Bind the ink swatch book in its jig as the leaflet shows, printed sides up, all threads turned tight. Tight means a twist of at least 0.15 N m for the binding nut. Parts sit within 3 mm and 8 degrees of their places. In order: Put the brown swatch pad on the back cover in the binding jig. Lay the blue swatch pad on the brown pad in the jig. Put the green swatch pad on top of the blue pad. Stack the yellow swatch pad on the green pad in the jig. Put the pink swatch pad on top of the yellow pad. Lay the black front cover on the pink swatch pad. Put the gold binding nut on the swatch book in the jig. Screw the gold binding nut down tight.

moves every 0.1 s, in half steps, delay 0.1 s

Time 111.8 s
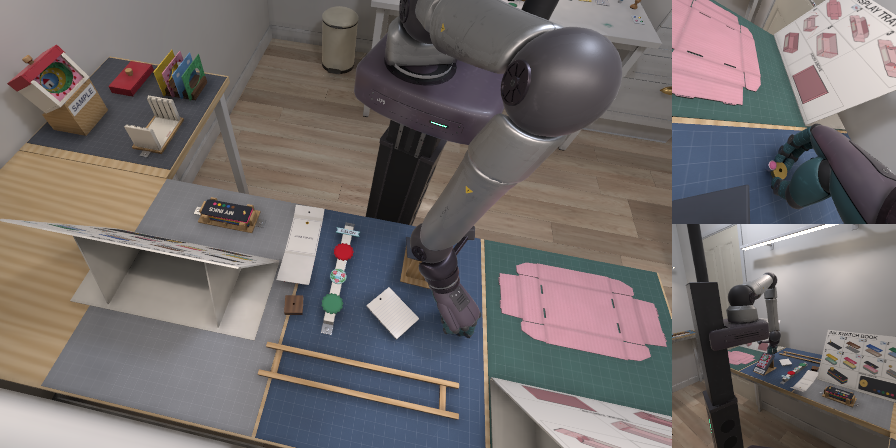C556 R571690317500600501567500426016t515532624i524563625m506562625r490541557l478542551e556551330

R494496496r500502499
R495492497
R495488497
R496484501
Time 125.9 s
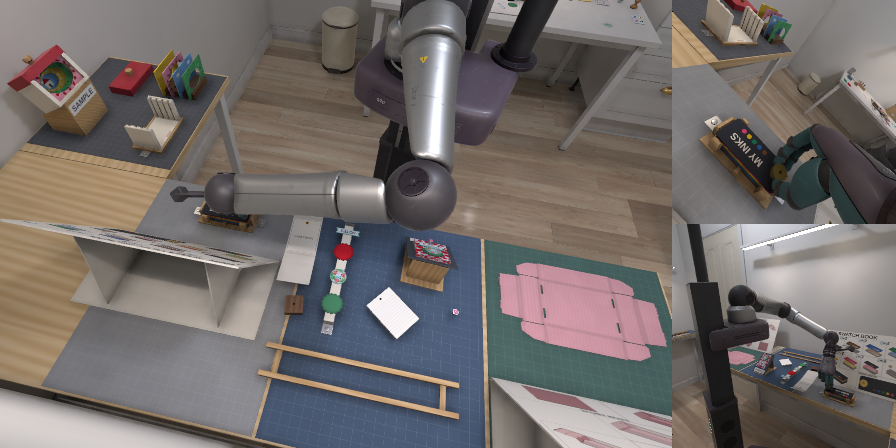C556 R451682382499600500514500599015t513530624i524560626m506561625r491540559l479540553e529597331

R499500504499646498500
R499500504499650498500t504513496r500501498l500501498
R499500503497650499500
R499500503497650499500
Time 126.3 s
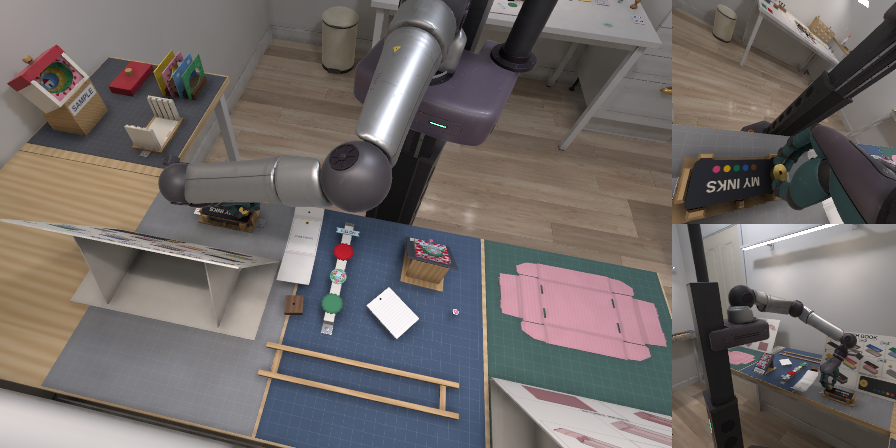C556 R451682382499600501583500556015t513530624i524560626m506561625r490541557l478541551e506593338

R501500502497650499500t505513497r499502499e390468563
R501500502497650499500
R501500502498652501500
R501500502498652501500
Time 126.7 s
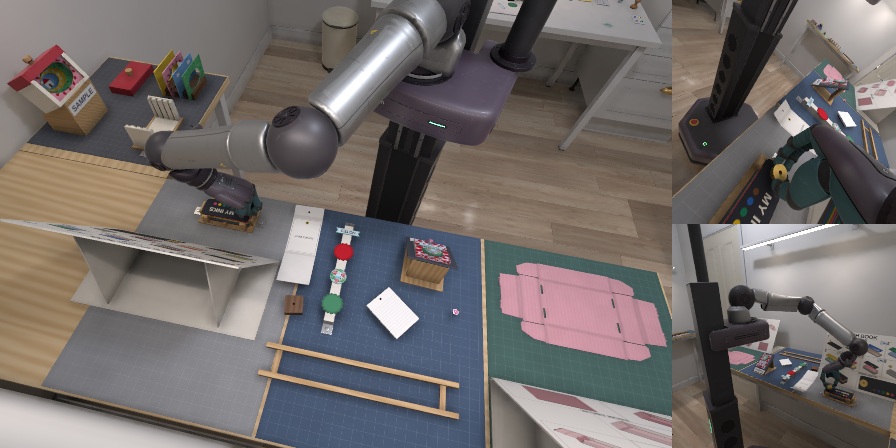C556 R451682382500600501597500476015t514530624i524560626m506561625r490543556l478542551e490587347

R501500502498652501500
R501500502498652501500t505513496e460446532
R501500502498652501500
R501500502498652501500e487444511
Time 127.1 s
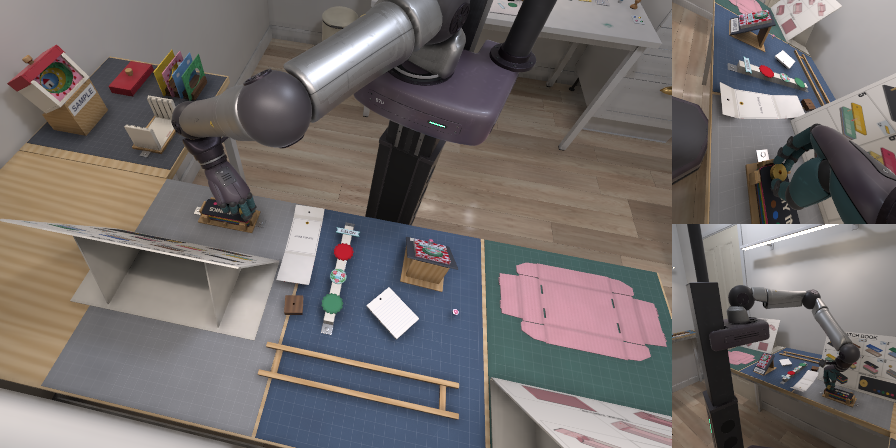C556 R451682382500600500545500411015t515530624i524560626m506561625r490543556l478542551e482578353

R501500502500650500500
R503500501500650500500
R503500501500650500500
R503500503500648500500e527436481
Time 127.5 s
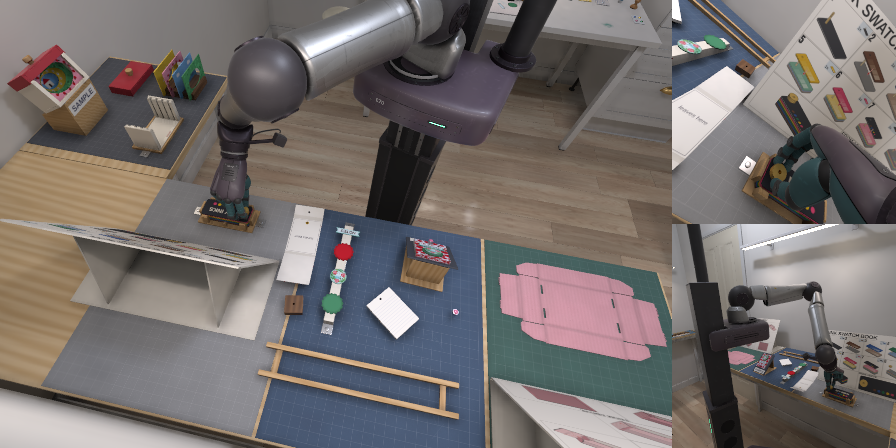C556 R451682381500600500462500407015t516530624i524561626m506560625r490543556l478542551e482567353

R504500505500640500500
R506500504500628500500
R506500504500602500500
R505500503502576499500
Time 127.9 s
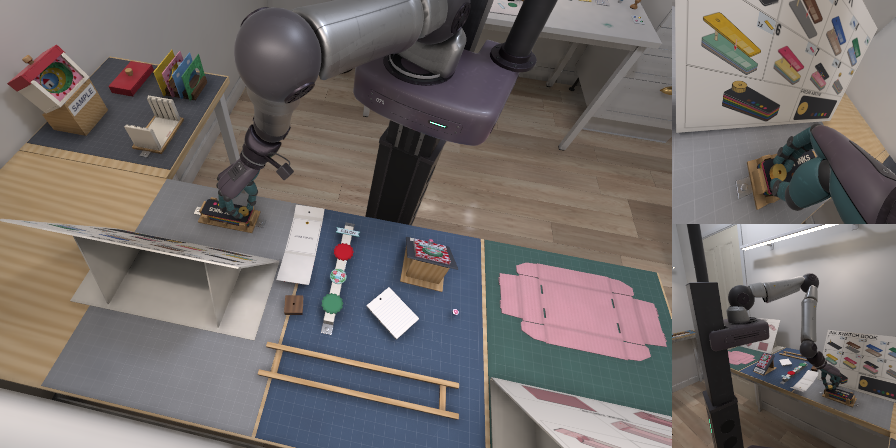C556 R451682382500600499410500457015t516530624i524561626m506560625r490543556l478542551e488558349

R505500503502546499500
hold
hold
hold
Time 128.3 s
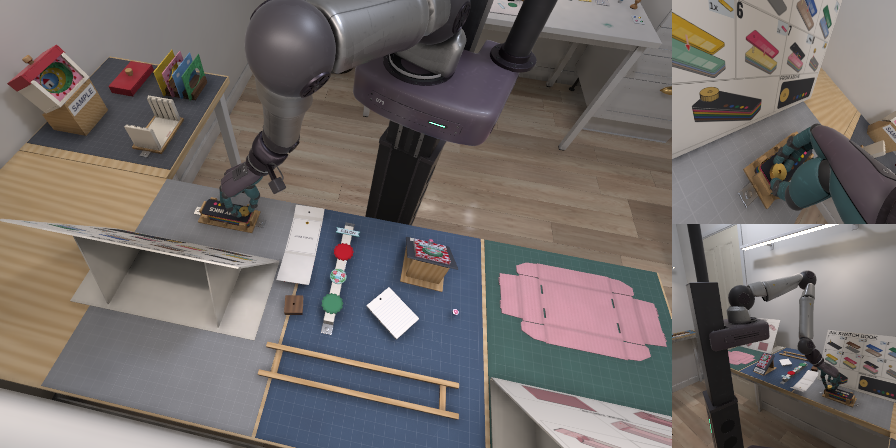C556 R451682382500600500403500476015t516530624i524561626m506560625r490543556l478542551e490556348

Rt502511497i498493498m500497499
Rt502509498i499494498
R501500502500490500500t501504499i499497499m500499500
R501498502500476500500t501500500i500499500m500499500
R498498501500448500500t500498500i500502500m500502500e480520511
